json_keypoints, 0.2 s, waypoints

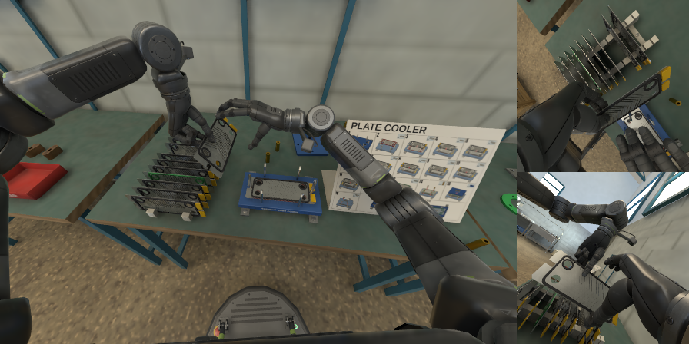R 503 39 250, 13 78 -62, 10 61 79, 96, tips 15 -18 121, 21 111 122, 4 111 123, -12 112 119, -29 109 99. L 482 113 239, -11 -64 -76, -12 -75 65, 0, tips 15 -40 124, 23 -54 125, 5 -53 125, -10 -43 56, -22 -42 51. Base. Head -3 46. Camera 91 -4 538, 67 -3 -75, -5 -100 0
{"right": {"points": [487.3, -54.0, 324.3, 496.7, 3.9, 204.6, 508.4, 74.5, 295.8], "thumb": [15.0, -17.6, 120.5], "index": [21.4, 111.1, 121.6], "middle": [4.2, 111.4, 122.6], "ring": [-12.2, 111.7, 118.5], "little": [-28.7, 109.3, 99.0]}, "left": {"points": [494.8, 189.3, 331.1, 480.9, 105.4, 245.9, 483.3, 120.5, 233.0], "thumb": [14.7, -39.8, 124.0], "index": [23.5, -53.8, 125.4], "middle": [5.1, -53.1, 125.0], "ring": [-10.0, -43.4, 55.7], "little": [-21.9, -41.6, 51.1]}, "base": [0.0, 0.0, 0.000], "head": [-0.047, 0.804]}

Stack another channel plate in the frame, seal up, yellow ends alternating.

{"right": {"points": [490.7, -36.2, 310.7, 499.7, 21.4, 190.8, 512.4, 92.2, 281.9], "thumb": [15.8, -18.1, 119.6], "middle": [4.3, 112.0, 123.0], "ring": [-12.1, 112.1, 119.5], "little": [-28.6, 109.9, 98.3]}, "left": {"points": [495.0, 190.4, 330.8, 481.1, 106.4, 245.7, 483.5, 121.4, 232.7], "thumb": [16.6, -59.8, 115.8], "index": [21.0, -42.4, 120.5], "middle": [5.5, -45.3, 120.8], "ring": [-10.1, -43.7, 55.4], "little": [-21.4, -41.1, 51.8]}, "base": [0.1, -0.5, 0.000]}
